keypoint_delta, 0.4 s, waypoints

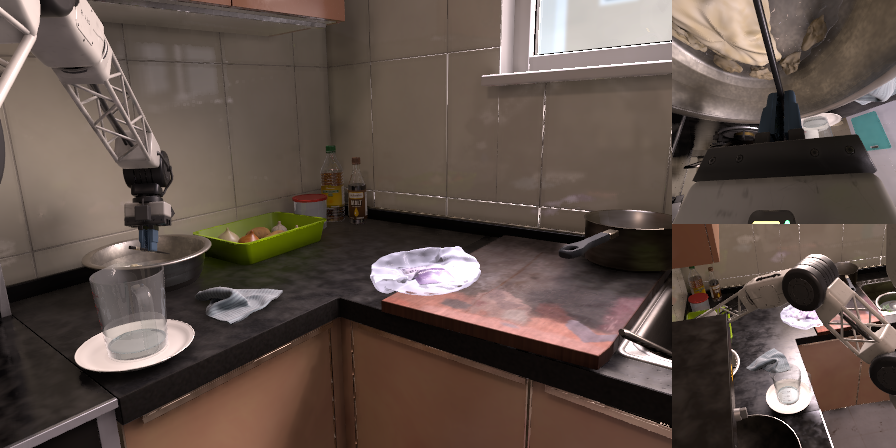R -463 305 1144, 2 94 -33, 100 0 5, 6. Camera 413, -1 23 97, 100 5 0

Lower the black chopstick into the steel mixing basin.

R501500500505500500493500500
